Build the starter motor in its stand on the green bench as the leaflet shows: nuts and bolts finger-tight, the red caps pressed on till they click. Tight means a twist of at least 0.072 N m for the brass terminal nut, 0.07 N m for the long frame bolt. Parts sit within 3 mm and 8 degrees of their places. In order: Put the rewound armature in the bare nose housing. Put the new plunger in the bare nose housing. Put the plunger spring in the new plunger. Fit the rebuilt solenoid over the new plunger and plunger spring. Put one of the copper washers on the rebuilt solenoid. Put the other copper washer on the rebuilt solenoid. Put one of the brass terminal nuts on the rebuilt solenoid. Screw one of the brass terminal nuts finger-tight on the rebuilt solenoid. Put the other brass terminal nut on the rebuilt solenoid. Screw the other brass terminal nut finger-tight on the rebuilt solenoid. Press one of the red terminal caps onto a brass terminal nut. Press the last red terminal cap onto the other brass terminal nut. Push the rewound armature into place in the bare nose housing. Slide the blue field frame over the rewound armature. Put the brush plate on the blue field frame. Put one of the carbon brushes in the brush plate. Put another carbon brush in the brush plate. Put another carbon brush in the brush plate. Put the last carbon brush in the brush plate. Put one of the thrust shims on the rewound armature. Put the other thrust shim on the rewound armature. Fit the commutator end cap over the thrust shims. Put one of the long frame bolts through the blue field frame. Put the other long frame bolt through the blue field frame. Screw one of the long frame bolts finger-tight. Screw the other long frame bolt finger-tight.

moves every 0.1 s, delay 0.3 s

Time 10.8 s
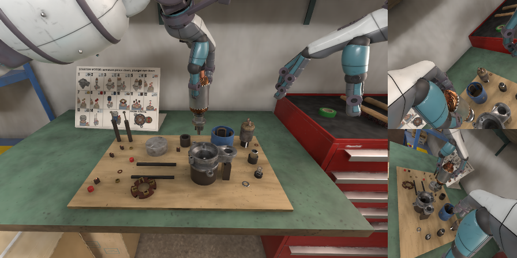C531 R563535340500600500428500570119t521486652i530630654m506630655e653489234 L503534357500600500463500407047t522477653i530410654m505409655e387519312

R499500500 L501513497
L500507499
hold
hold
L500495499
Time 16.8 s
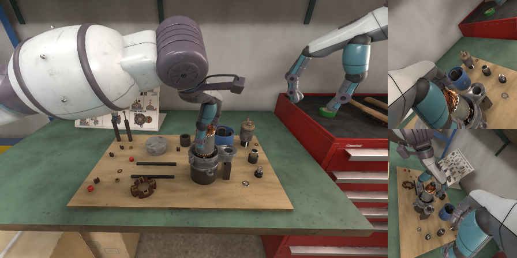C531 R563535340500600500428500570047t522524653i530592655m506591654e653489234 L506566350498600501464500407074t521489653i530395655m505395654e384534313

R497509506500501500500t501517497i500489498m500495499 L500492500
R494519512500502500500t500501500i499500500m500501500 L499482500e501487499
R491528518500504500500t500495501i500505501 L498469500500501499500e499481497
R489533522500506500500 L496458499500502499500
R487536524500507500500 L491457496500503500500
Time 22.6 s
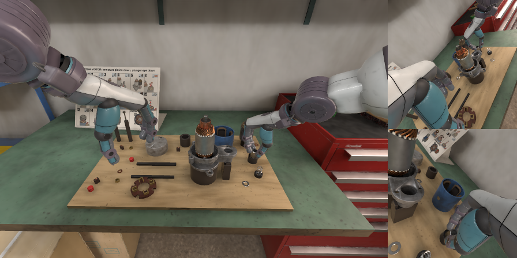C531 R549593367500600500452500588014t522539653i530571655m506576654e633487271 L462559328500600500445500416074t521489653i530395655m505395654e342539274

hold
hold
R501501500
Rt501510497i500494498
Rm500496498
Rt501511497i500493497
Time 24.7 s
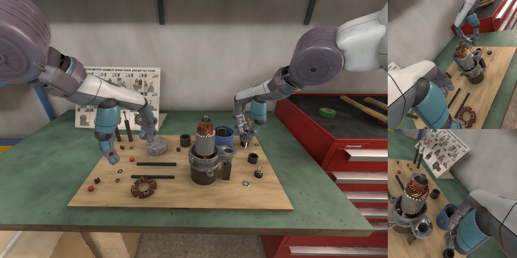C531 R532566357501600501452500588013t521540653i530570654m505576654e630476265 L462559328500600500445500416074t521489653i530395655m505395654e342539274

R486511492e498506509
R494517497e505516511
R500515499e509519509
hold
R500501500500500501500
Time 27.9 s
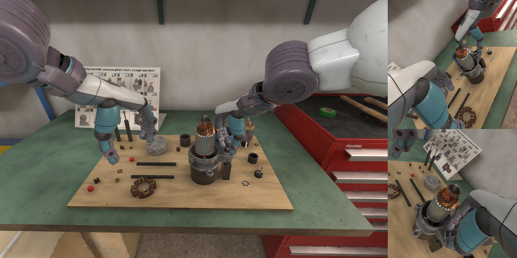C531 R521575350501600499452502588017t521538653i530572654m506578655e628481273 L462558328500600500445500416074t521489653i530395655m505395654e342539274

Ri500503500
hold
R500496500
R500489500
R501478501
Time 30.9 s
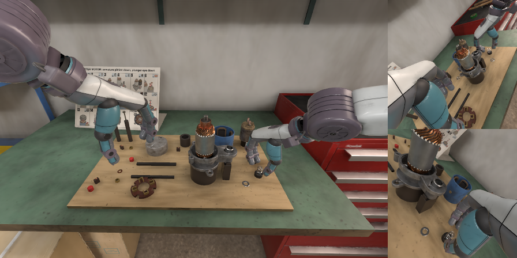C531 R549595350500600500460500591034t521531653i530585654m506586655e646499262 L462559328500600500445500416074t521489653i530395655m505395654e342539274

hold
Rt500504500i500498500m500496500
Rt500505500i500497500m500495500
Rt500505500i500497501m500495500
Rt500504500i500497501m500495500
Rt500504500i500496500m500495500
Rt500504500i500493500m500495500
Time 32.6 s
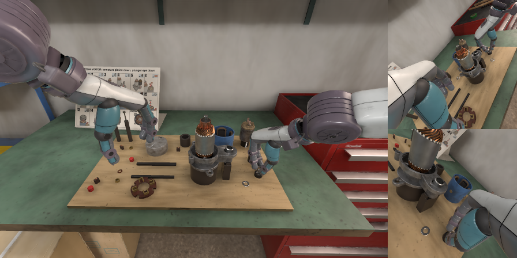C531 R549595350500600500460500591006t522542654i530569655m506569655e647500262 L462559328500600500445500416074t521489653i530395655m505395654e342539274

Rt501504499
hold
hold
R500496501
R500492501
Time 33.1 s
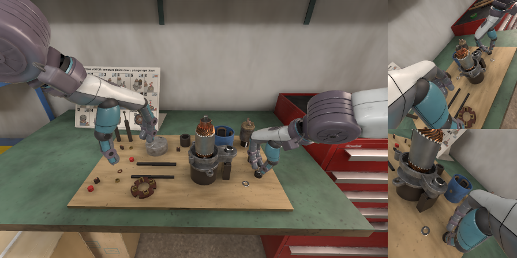C531 R549595350500600500460500591005t522544653i530569655m505570654e647500262 L462559328500600500445500416074t521489653i530395655m505395654e342539274

R500486500
R498481499
R493470500
R486461501e492481498
R478456501e487477502
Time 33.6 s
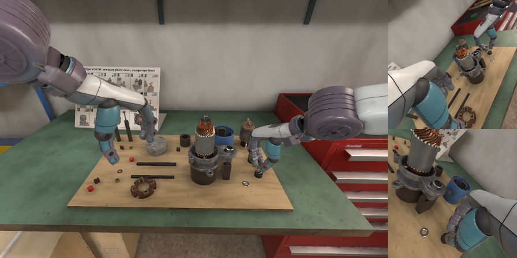C531 R549591350500600500460500592005t522544653i530569655m505570654e646497260 L462559328500600500445500416074t521489653i530395655m505395654e342539274

R472457500e481474506
R468458500e478472508
R466460501e477473509
R466465501 L500500500
R468474500
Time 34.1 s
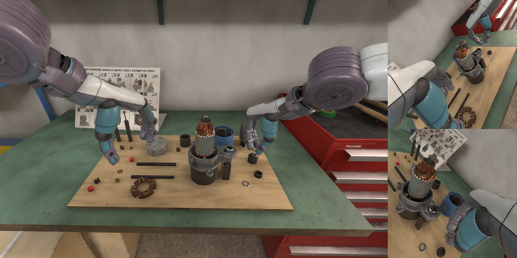C531 R539571350500600500460500591005t522544653i530569655m505570654e639486261 L462559328500600500445500416074t521489653i530395655m505395654e342539274

R475490500
R483505501
R492515501
R497517500
R500511500
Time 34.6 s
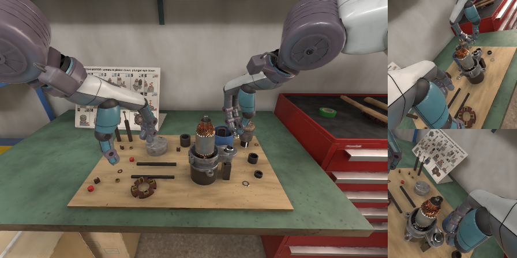C531 R524559350501600500460500591005t522544653i530569655m505570654e629476267 L462559328500600500445500416074t521489653i530395655m505395654e342539274

hold
hold
hold
R500503499501500501500
R500507498
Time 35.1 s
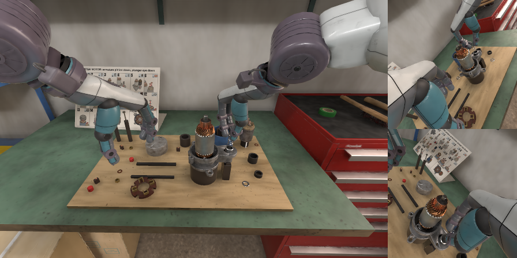C531 R522564351500600500460500591005t522544653i530569655m505570654e628477269 L462559328500600500445500416074t521489653i530395655m505395654e342539274

R500509498501500501500
R499508499
R499508500
R499509500
R499509500
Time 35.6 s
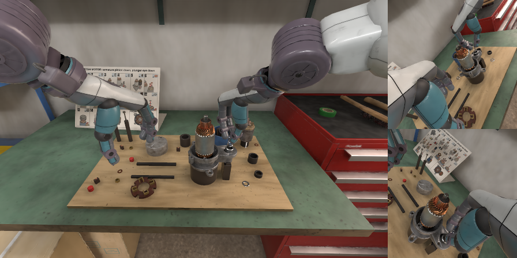C531 R522567350499600502460498591005t522544653i530569655m505570654e629478269 L462559328500600500445500416074t521489653i530395655m505395654e342539274

R498508500
R499507500
R499506500
hold
hold
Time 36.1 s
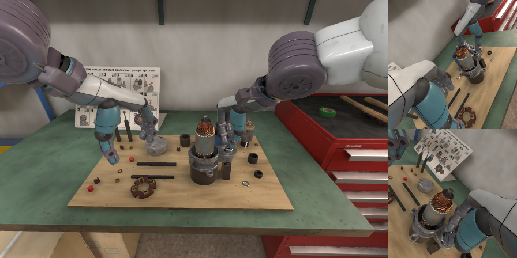C531 R521571350499600502460498591005t522544653i530569655m505570654e628479271 L462559328500600500445500416074t521489653i530395655m505395654e342539274

hold
Rt500502500i500498500m500499500
Rt500499500i500499500m500499500
Ri500501500m500501500
hold
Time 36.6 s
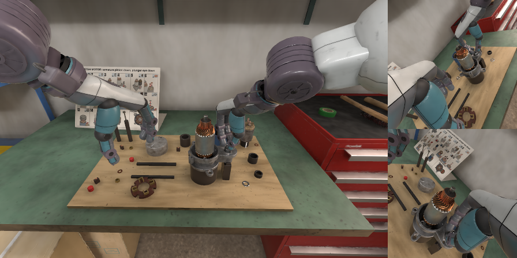C531 R521572350499600502460498591005t522544653i530569655m505570654e628479271 L462559328500600500445500416074t521489653i530395655m505395654e342539274

Rt500499500i500502500m500502500
Ri500502500m500502500
Rt500495500i500506500m500506500
Rt500492500i500510500m500509500
Ri500509500m500509500
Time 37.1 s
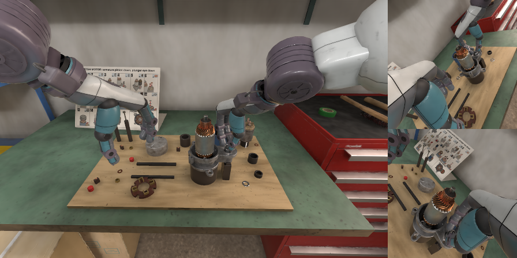C531 R521572350499600502460498591009t521542653i530571655m505572654e628479271 L462559328500600500445500416074t521489653i530395655m505395654e342539274

hold
Rt500499500i499502500
hold
R500498500
R500493500
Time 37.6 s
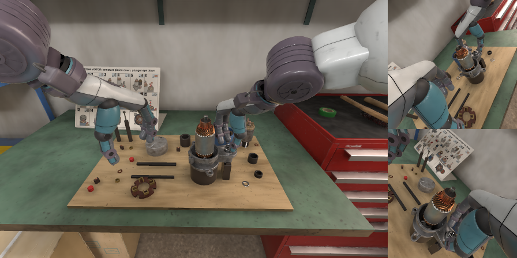C531 R521572350499600502460498591027t521534653i530581655m505582654e628479271 L462559328500600500445500416074t521489653i530395655m505395654e342539274

R500484500
R500476500e502494491
R500471500e502493490
R500470500e502493490
R499475500
hold
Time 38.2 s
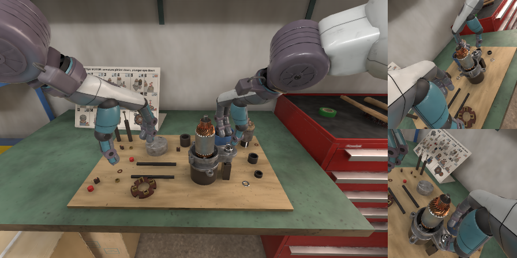C531 R521563350499600502460498591027t521534653i530581655m505582654e628477268 L462559327500600500445500416074t521489653i530395655m505395654e342539274

hold
hold
hold
R507503511t500497500i500504500m501503500
R515506522t500493500i500507500m501507500
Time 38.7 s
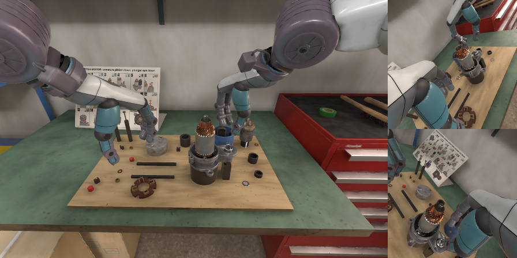C531 R521557350499600502460498591027t521534653i530581655m505582654e628475266 L462559328500600500445500416074t521489653i530395655m505395654e342539274

R523511535t500490500i500510500m500510500
R527514543499500500500t500489500i500511500m500511500
R529515547t500489500i500511500m500511500
R529514547t500489500i500511500m500510500
R530514546500501499500t500489500i500511500m500510500e501519516
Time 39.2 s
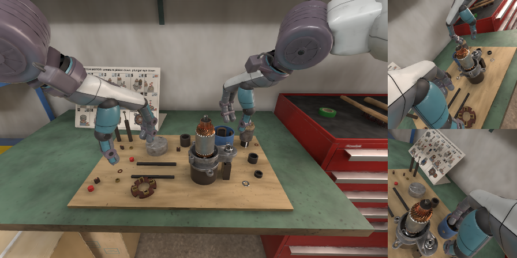C531 R529561362499600501459499591047t521525653i530592655m506592654e630480270 L462558328500600500445500416074t521489653i530395655m505395654e342539274

R530515545m500507500
R527517542
R524519538
R516520526
R509520514
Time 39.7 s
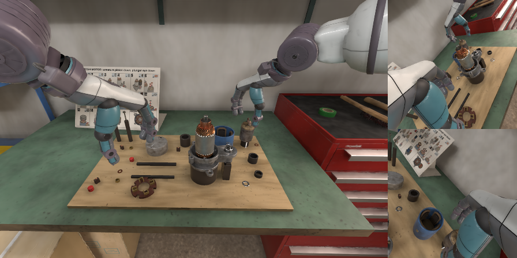C531 R544568385500600499460501592075t521511653i530606655m506605654e630490278 L462559328500600500445500416074t521489653i530395655m505395654e342539274

R503513504
hold
hold
hold
hold
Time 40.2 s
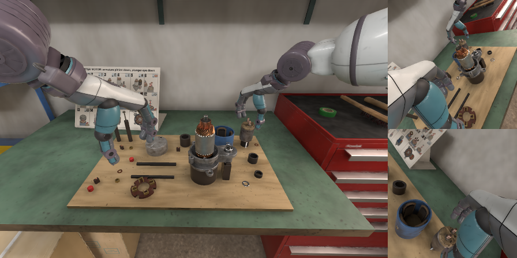C531 R548576393500600500460500592075t521511653i530606655m506606654e629494282 L462559328500600500445500416074t521489653i530395655m505395654e342539274

R499510500
R498519499500499499500
R499523499
R500519500
R500514500
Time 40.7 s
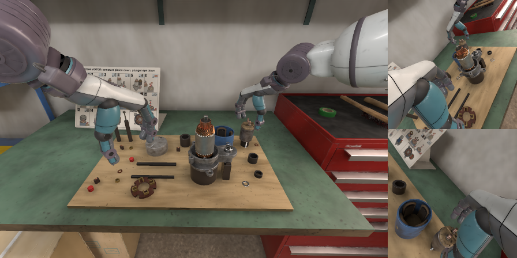C531 R548580393500600500460500592075t521511653i530606655m506606654e629495283 L462559328500600500445500416074t521489653i530395655m505395654e342539274

R500509500
R500504500
hold
hold
hold
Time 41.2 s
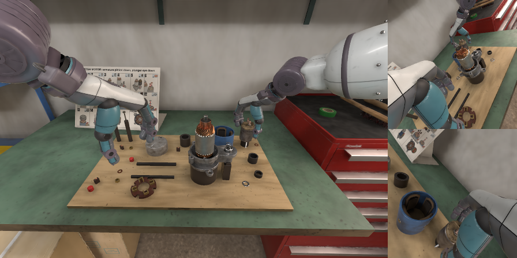C531 R548586393501600500459500591075t521511653i530606655m506606654e628497284 L462559328500600500445500416074t521489653i530395655m505395654e342539274

Rt500506500i500498500m500497500
Rt500507500i500496500m500495500
Rm500495500
Rt500504500i500496500m500495500
Rt500503500i500496500m500495500
Rt500503500i500496500m500495500
Rt500503500i500495500m500495500
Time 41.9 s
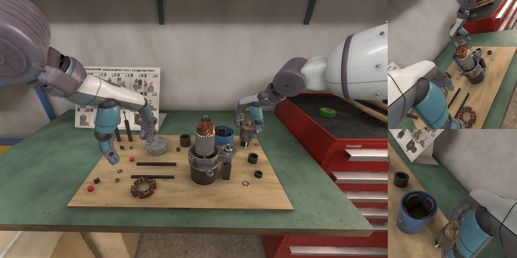C531 R548586393501600500459500591065t521517653i530603655m506601655e628497284 L462559328500600500445500416074t521489653i530395655m505395654e342539274

Rt500503500i500495500m500495500
Rt500503500i500494500m500495500
Rt500504500i500494500m500495500
Rt500504500i500494500m500495500
Rt500504500i500494500m500495500
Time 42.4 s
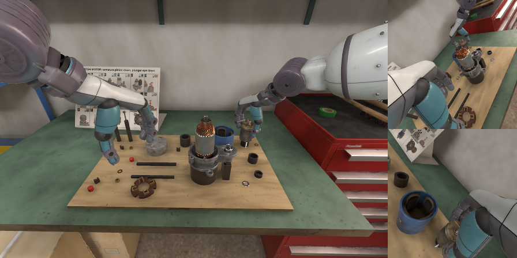C531 R548586393501600500459500591053t521521653i529595655m506593655e628497284 L462559328500600500445500416074t521489653i530395655m505395654e342539274

Rt500499500i500494500m500500499
Rt500505499i500496499m500498499
Rt501514498i500492498m500495499
Rt502523495i500487496m500492498
Rt502524495i500485496m500492498
Rt502524495i500484496m500491497
hold
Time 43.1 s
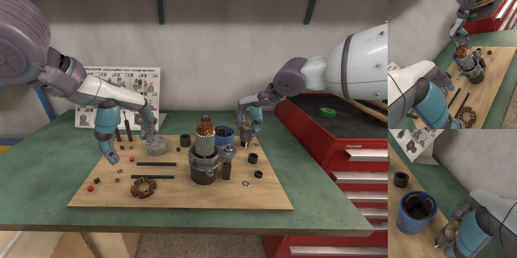C531 R548586393501600500459500591043t521525653i530588654m506589654e628497284 L462559328500600500445500416074t521489653i530395655m505395654e342539274

hold
R500496500
R500491500
R499484500
R499477499
R497470496
R494466491
R487465480
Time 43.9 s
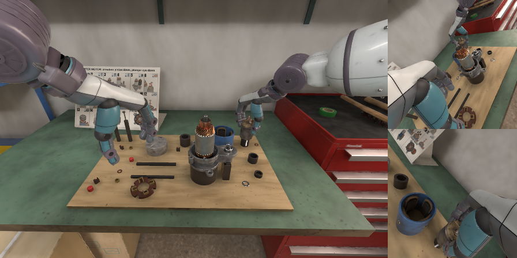C531 R548581393501600500459500591043t522525653i530588654m506589654e628495283 L462559327500600500445500416074t521489653i530395655m505395654e342539273

R481466469e503483484
R475466462
R474467460
R474468460
R474469460499499500500
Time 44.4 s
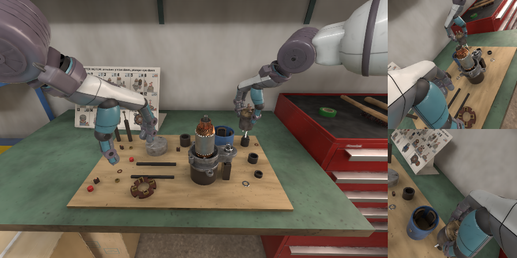C531 R541565381501600501459500591043t522525653i530588654m505589654e630487276 L462559327500600500445500416074t521489653i530395655m505395654e342539273

R474470459
R474472459
R475480462
R478490467
R486506478499499500500
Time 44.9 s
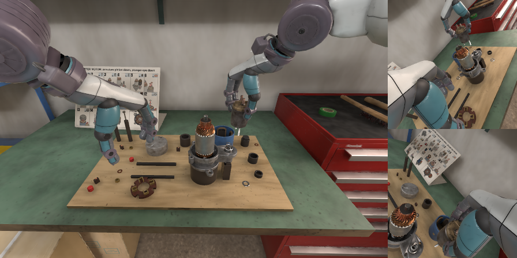C531 R528551361501600501459500591043t522525653i530588654m505589654e629476267 L462559327500600500445500416074t521489653i530395655m505395654e342539273

R493519488e500504505
R498524496
R500520499
R500510500
hold
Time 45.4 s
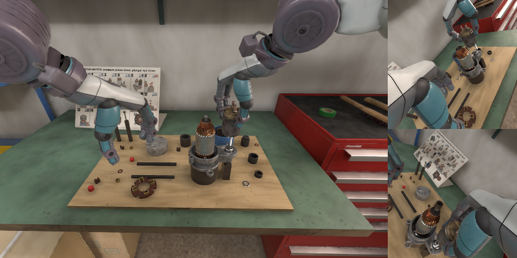C531 R521555351501600500458500591043t522525653i530588654m505589654e627474266 L462559328500600500445500416074t521489653i530395655m505395654e342539273

hold
hold
R501499500500501499500
R501500500
R500503500501501499500
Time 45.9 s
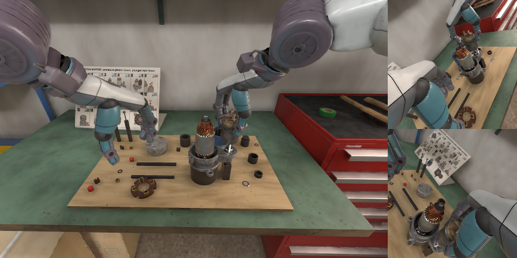C531 R521558351501600500458501591043t522525653i530588654m505589654e627475267 L462559328500600500445500416074t521489653i530395655m505395654e342539274

R500507499
R500510499
R500511500
R500512500
R500511500
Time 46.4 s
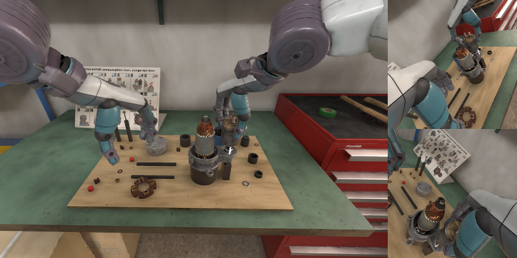C531 R522561351502600501459500591043t522525653i530588654m505589654e627475268 L462559328500600500445500416074t521489653i530395655m505395654e342539274

R500509499
R500508499
hold
hold
hold
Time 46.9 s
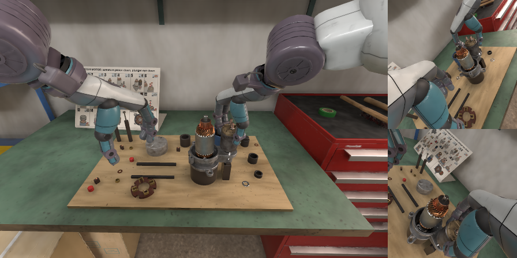C531 R521565351502600501459500591042t521525653i530587654m505589654e626476270 L462559328500600500445500416074t521489653i530395655m505395654e342539274

hold
R501497500
R500487500500500500500
R500482500501500500500
R499481499
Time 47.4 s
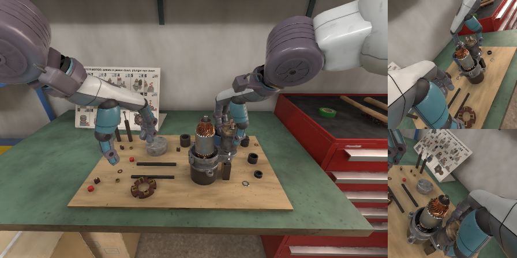C531 R521565351502600500459500591042t521525653i530587654m505588654e626476270 L462559328500600500445500416074t521489653i530395655m505395654e342539274

R500488499
hold
hold
hold
R499498499
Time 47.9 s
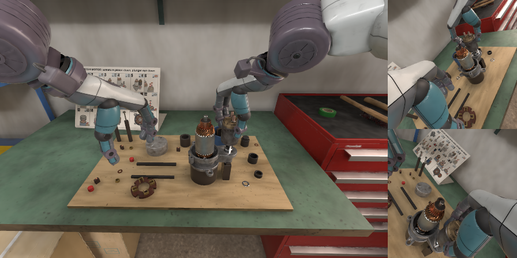C531 R521560351502600501459500591043t521525653i530587654m505588654e626474267 L462559328500600500445500416074t521489653i530395655m505395654e342539274

R499499498501500499500
R499502498
R500506499
R500509500
R500511500e501506505
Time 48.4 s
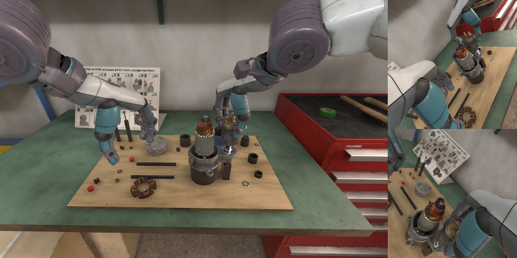C531 R521560351503600502459499591043t521525653i530587654m505588654e626473268 L462559328500600500445500416074t521489653i530395655m505395654e342539274

R500510500e503510507
R500509500e505513507
R500506499e506513506
R500507499e506513506
hold
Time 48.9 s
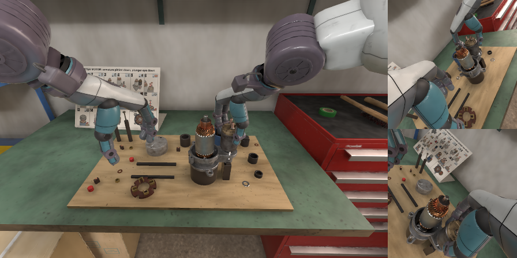C531 R521565351503600502459499591042t521525653i530587654m505588654e627477270 L462559328500600500445500416074t521489653i530395655m505395654e342539273

R500507500
hold
hold
R500497500
R500487500t502524494m502491498
R500482500
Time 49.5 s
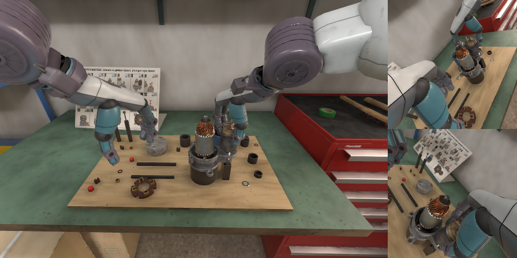C531 R521566351503600502459499591042t521525653i530587654m505589654e628480272 L462559328500600500445500416074t521489653i530395655m505395654e342539274

R500481499501500500500
R500487499
hold
hold
hold
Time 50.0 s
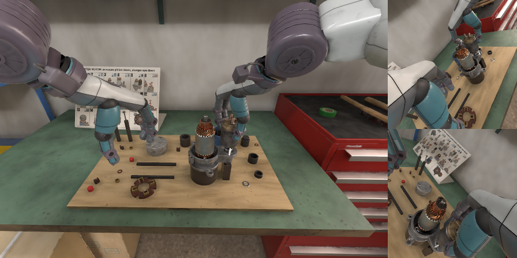C531 R521560351503600502459499591043t521525653i531587654m507589655e628477269 L462559328500600500445500416074t521489653i530395655m505395654e342539273

hold
R500498498501501500500
R500499498502502500500
R500501498
R500503499
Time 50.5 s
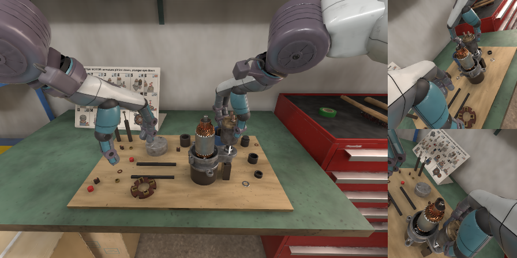C531 R521560351503600503459499591043t521525653i531587654m507589655e628477269 L462559328500600500445500416074t521489653i530395655m505395654e342539273

R501502500500500499500
hold
R500499500
R499499500
hold
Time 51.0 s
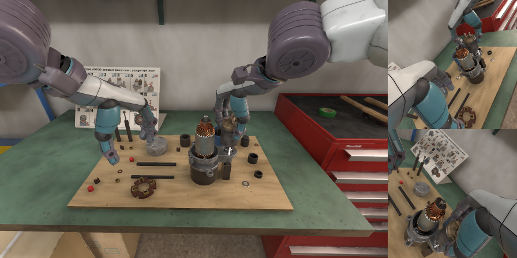C531 R521561351503600504461498592043t521525653i531587654m507589655e628477269 L462559328500600500445500416074t521489653i530395655m505395654e342539273

R499498499
R499498498
R500498498
hold
R502498499
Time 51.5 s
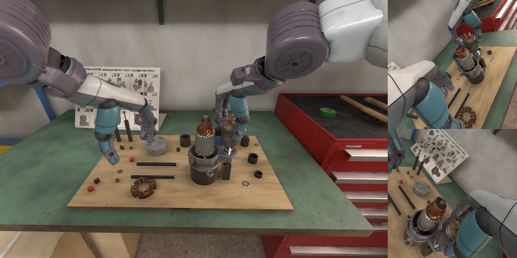C531 R521561351504600504461498592043t521525653i531587654m507589655e627477269 L462559328500600500445500416074t521489653i530395655m505395654e342539273

R501498500
R501498501t503524495i498485497
hold
R499499501
hold
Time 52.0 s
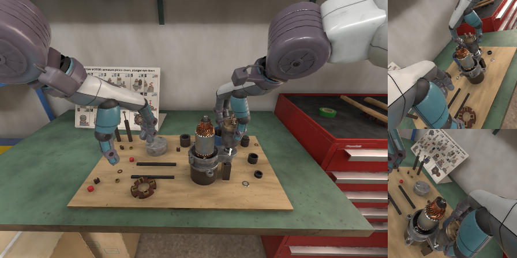C531 R522561351504600504461498592043t522525653i530587654m507589655e628477269 L462559328500600500445500416074t521489653i530395655m505395654e342539273

hold
R499498499
R499499498
R500503498
R501507499
R501510500
